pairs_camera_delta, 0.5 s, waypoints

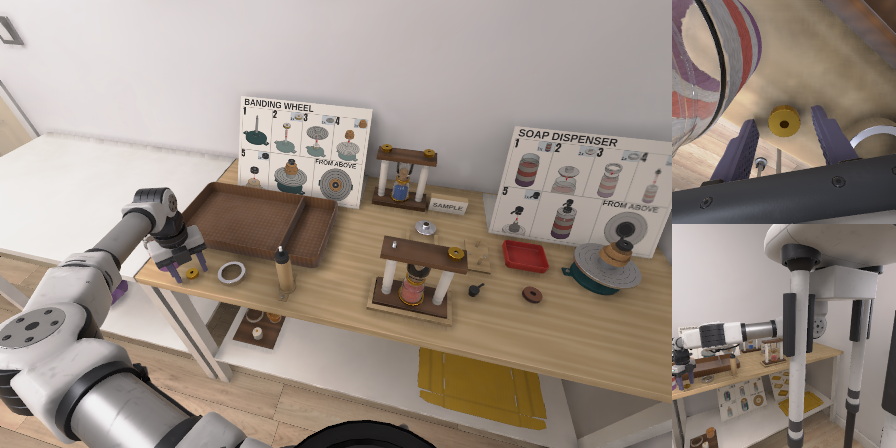R -369 122 796, 1 73 68, 82 -39 41, 54. Base. Head 13 44. Camera 660, 0 -72 -69

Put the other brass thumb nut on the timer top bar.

position x=+0 y=+5 z=+5 rotation rx=+0.2 ry=-0.1 rz=+0.1 grip=-40 | base forward=+0 left=+0 turn_left=+0.0 | head pan=-0.1 tilt=+0.0
